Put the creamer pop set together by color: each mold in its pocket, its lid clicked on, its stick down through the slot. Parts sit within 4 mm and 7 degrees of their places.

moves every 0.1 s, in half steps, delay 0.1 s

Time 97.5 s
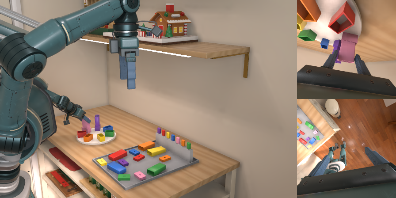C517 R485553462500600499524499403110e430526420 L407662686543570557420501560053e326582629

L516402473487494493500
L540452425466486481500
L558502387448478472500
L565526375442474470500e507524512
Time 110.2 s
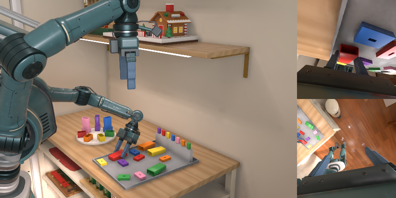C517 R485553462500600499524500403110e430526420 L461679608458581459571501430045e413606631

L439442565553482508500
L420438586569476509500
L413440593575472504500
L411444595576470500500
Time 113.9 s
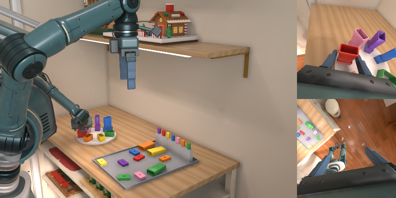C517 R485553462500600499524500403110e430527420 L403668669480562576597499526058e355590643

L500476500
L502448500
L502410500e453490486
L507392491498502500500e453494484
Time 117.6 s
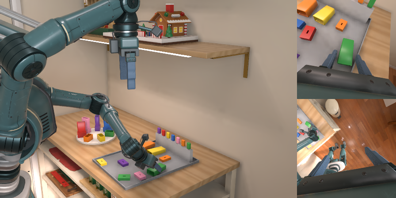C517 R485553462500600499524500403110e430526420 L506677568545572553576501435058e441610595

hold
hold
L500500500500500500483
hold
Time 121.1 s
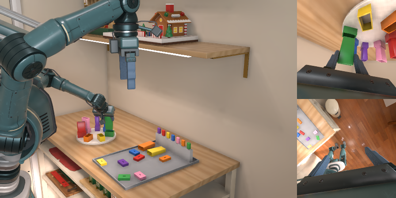C517 R485553462500600499524500403110e430526420 L442654669513571569402500519045e367588644

L500514500
L500516500
L500522500
L500528500
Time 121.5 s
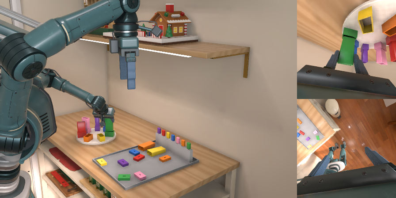C517 R485553462500600499524499403110e430526420 L442657669514570570402501519045e368588644

L500530500
L500530500e506508498
L500522500
L500514498
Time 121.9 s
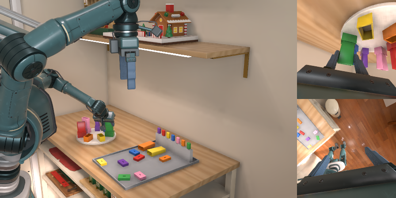C517 R485553462500600499524500403110e430527420 L442663669514570570402501518045e370589645

hold
hold
L500502500
hold
L500502500498500500513
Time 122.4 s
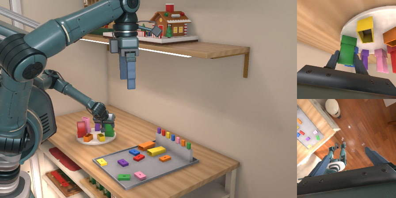C517 R485553462500600499524500403110e430527420 L442664669514570570402501519045e371590645

hold
hold
hold
L500496500
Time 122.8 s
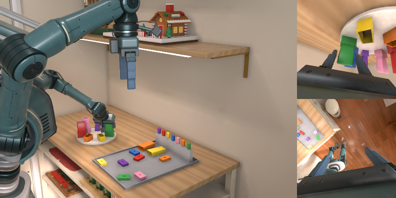C517 R485553462500600499524499403110e430527420 L442665669514571569402501519058e371590645

L500476500
L500448500
L500412500
L506396496500502500500
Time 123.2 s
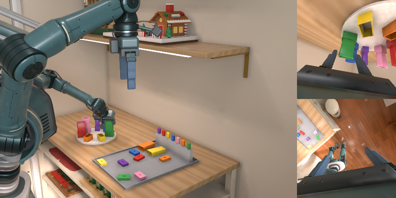C517 R485553462500600499524500403110e430527420 L442654669514571569402501519058e366589644

L542432467498514502500
L579484436496526502500
L600520418494534504500
L602534416496536502500
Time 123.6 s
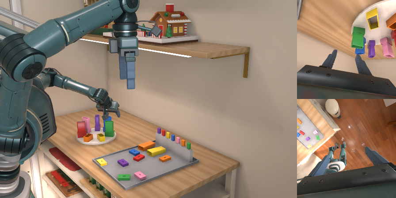C517 R485553462500600499524499403110e430527420 L453646660522572566405500531058e370587645

L600540416496536502500
L598542416496536500500
L600542416498536500500e593502479
L598542416500536498500e590504473
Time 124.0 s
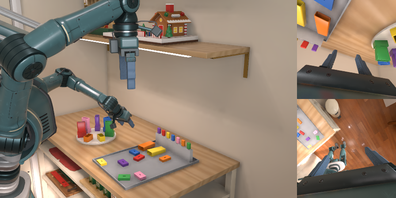C517 R485553462500600499524499403110e430527420 L474655643537574557416500554058e389587643

L596542416500536498500
L594546419500536498500
L592546421500534498500
L583546427502530498500
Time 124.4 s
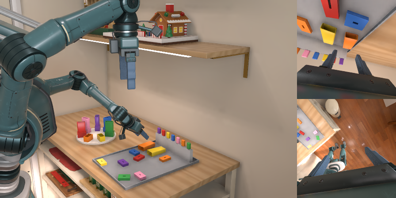C517 R485553462500600499524499403110e430527420 L494664625550573546433500574058e407590636

L562538447502522498500
L538530469502514498500
L515516487
hold
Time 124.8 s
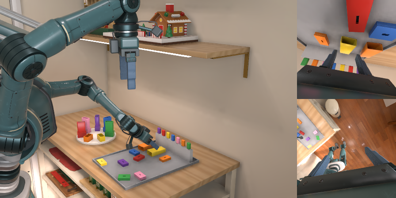C517 R485553462500600499524499403110e430527420 L506671616557572539444499583058e419595629

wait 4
L500500502
hold
L500500502
hold
hold
L500508500
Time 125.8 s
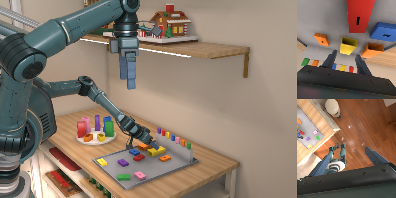C517 R485553462500600499524500403110e430527420 L506671616557572539444500583058e419595628

L498518498
L498530498
L500534500
L500530500
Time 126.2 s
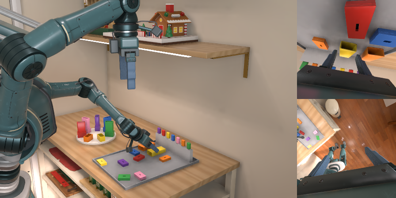C517 R485553462500600499524500403110e430527420 L506676616557572539444500583058e420597628

L500520500
L500508500
L500504500498498500500
hold
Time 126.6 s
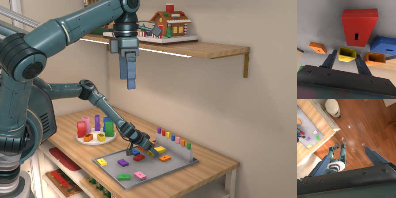C517 R485553462500600499524500403110e430527420 L506679616557572539443500582058e420600627

L500500500500500500500
hold
L500500500500500500484
L500500500
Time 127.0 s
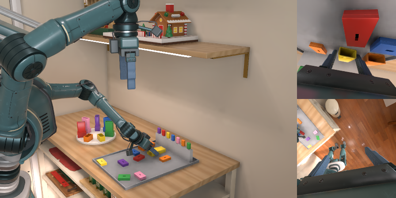C517 R485553462500600499524500403110e430527420 L506679616557572539443500582057e420600627

hold
hold
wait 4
L500496500
L500476500
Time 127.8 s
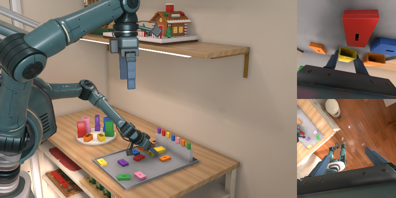C517 R485553462500600499524500403110e430527420 L506679616557572539443500582045e420600627

L494452504496496496500
L469434518479472484500
L438430535458448471500e420478554
L421440546445434462500e398488558
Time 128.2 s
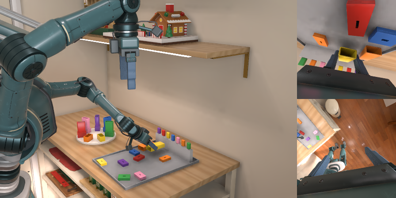C517 R485553462499600499524500403110e430526420 L502669618557572539433513574045e411595634

L417456548441430458500e392494550
L415470549439426459500
L415472549439426461500
L413476549439428461500
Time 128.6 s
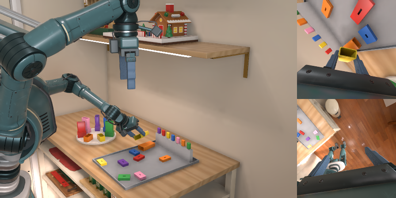C517 R485553462499600499524500403110e430526420 L484660628559572537420557518045e388594643

L415480549439428461500
L415484549439428461500
L415484547437428461500
L415486547437428461500
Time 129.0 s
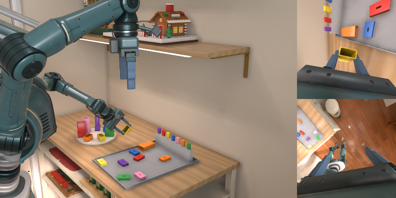C517 R485553462499600499524500403110e430526420 L466656638560571536447570452045e364591644

L417488546437428461500
L415492549437428461500e398476476
L415492547435430463500e401486467
L419494544437432465500
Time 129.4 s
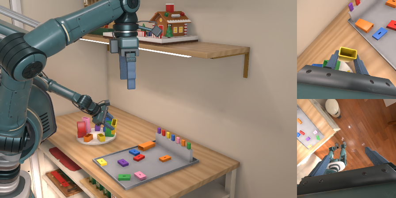C517 R485553462499600499524500403110e430526420 L448654648562570535501543410045e343586639

L425498542441436466500
L442508533456452475500
L463508521473470484500
L483506509487486493500
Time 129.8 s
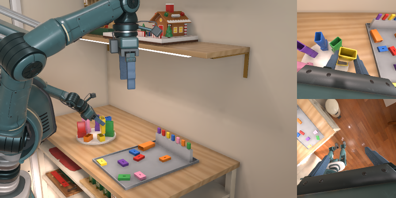C517 R485553462500600499524500403110e430526420 L434654655564570533543503410045e330586632

L494504504496494498500
hold
L500500500
hold
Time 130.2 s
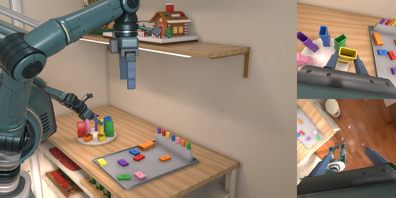C517 R485553462500600499524500403110e430526420 L433654656563570533547499412045e330586632

L500504500
L500510500
L500514500498500500500
L500516500
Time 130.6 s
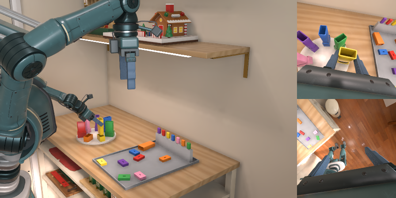C517 R485553462500600499524500403110e430526420 L433656656563570533547499412045e330586632

L500522500
L500528500
L500532500
L500530500
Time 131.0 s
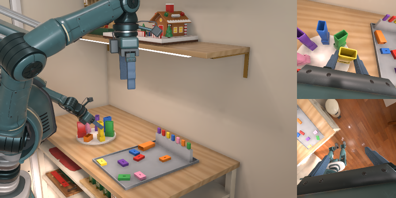C517 R485553462500600499524500403110e430526420 L433662656563570533547499412045e332588633

L500522500
L500514500
hold
hold
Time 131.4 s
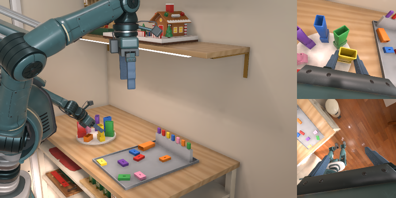C517 R485553462500600499524500403110e430526420 L433665656564570533547498412045e333589634

L498502500
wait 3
L500502500500500500510
L500502500500500500508
hold
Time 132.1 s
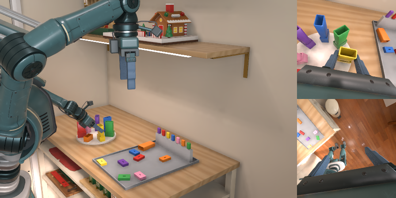C517 R485553462500600499524500403110e430526420 L433665656564570533547498412055e333589634

hold
L500486500
L500464500
L500430500
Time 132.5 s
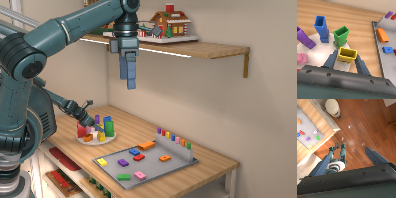C517 R485553462500600499524499403110e430526420 L433662656564570533547498412053e332588633

L502396500
L527408488500498502500
L572464468500492502500
L607514456500486502500
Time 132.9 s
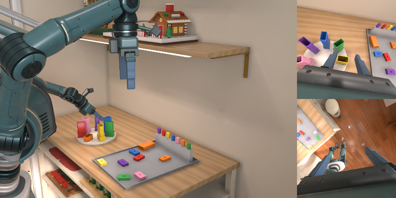C517 R484553461500600499524500403110e430526420 L439646653562571534549499413053e333585634

L617538451500484502500
L613544451500484502500
L608546450500486500500
L608548450500486500500
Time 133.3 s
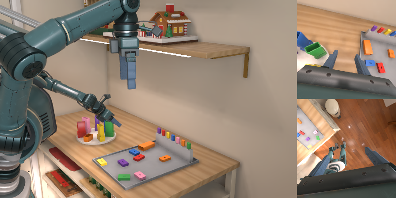C517 R485553462500600499524499403110e430526420 L460653644557572540558500418053e357589643

L606552450500486500500
L605552452500486502500
L599554452500488502500e636532466
L581550460500490500500
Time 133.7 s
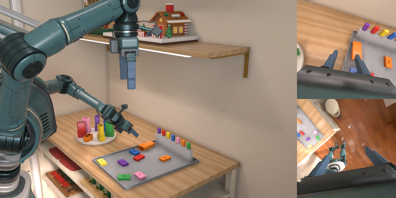C517 R485553462500600499524499403110e430526420 L485666633551572546567501425053e395598640

L554538474500494500500
L527526488500496500500
L510510495
hold
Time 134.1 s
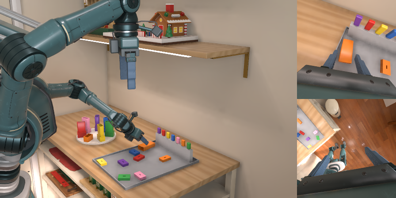C517 R485553462500600499524500403110e430526420 L492671630550572548569501428053e405601636

hold
hold
L500510500
L500520500498500500500
L500530500
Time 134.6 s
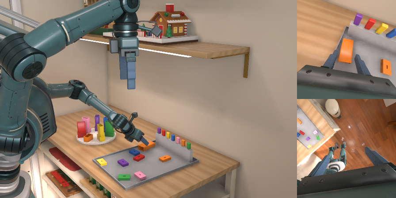C517 R485553462500600499524500403110e430526420 L492673630550572548569500428053e405602636

L500532500
L498528498
L500520498
L500510500
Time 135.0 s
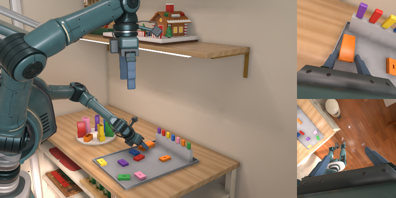C517 R485553462500600499524500403110e430526420 L492679629550572548569500428053e406605635

hold
hold
hold
L500500500500500500488
hold
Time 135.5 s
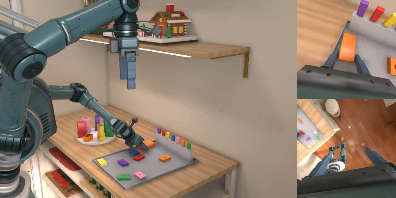C517 R485553462500600499524500403110e430526420 L492679630550572548569500428049e406605635

hold
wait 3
L498486500500498498500
L496464502498498496500
L483434507487492491500e466466523
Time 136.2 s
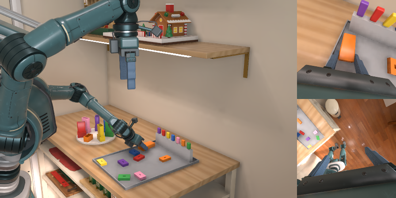C517 R485553462500600499524500403110e430526420 L492678630550572548570499428045e405604636

L459410515473482482500
L436402523456470475500
L420408528446464470500
L410416531437458469500
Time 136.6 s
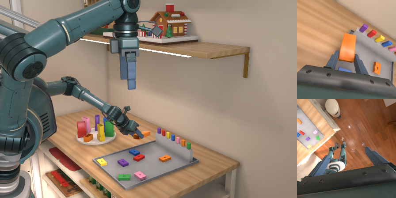C517 R485553462499600499524500403110e430526420 L484662632553574541576479439045e391597642

L402424534432454471500
L398432536426452474500
L394440536424450476500
L392446536420448480500e357478461
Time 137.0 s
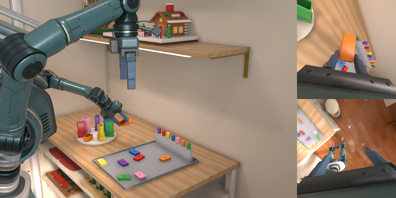C517 R485553462499600499524500403110e430526420 L461644640560578519580440492045e352587642

L390452536419448486500e374490449
L391460538415448490500e394498446
L389470539415450496500e410506447
L389486539416450502500e428512453
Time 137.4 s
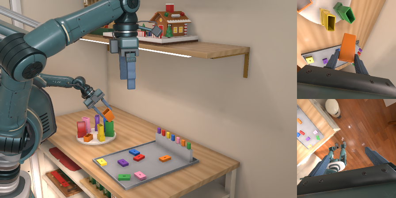C517 R485553462499600499524500403110e430526420 L441636646564577499568444548045e333586634

L388506537414452507500e447510462
L406536531427460510500e470510474
L437574521452474508500e491512493
L469588510476488506500e506514504
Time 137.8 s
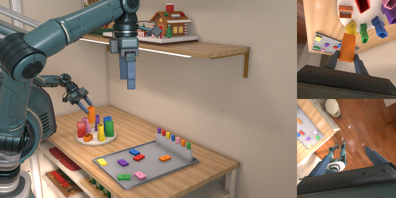C517 R485553462500600499524500403110e430527420 L418639654566571475543492590045e321589625

L486572503490496503500
L496540500498498502500
L498518500
L500504500
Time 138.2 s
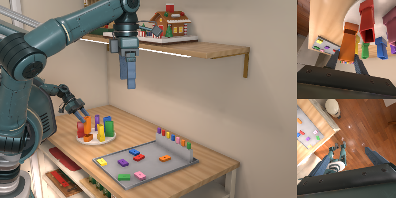C517 R485553462500600499524499403110e430526420 L415651655566570472540499592045e322591626

hold
hold
L500504500
L502510500
L502512500
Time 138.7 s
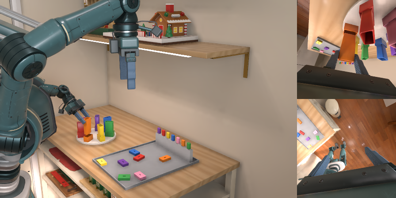C517 R485553462500600499524500403110e430526420 L415653655565570472540499592045e323591627

L500514500
L500522500
L500528500
L500530500
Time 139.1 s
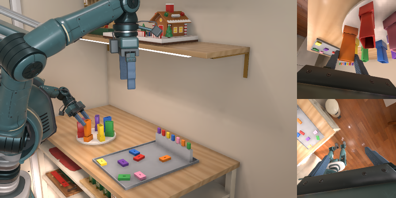C517 R485553462500600499524500403110e430526420 L415657655565570472540499592045e324591628

L498530500
L498522500e504514502
L500514500e502514500
L500506500500500500500e502504502
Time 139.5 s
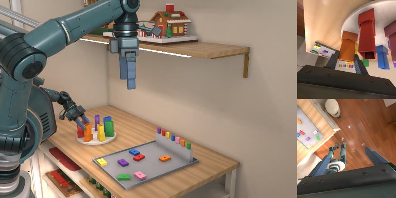C517 R485553462500600499524500403110e430526420 L415662655566570472540499592045e325593628

hold
hold
hold
L500500500500500500520
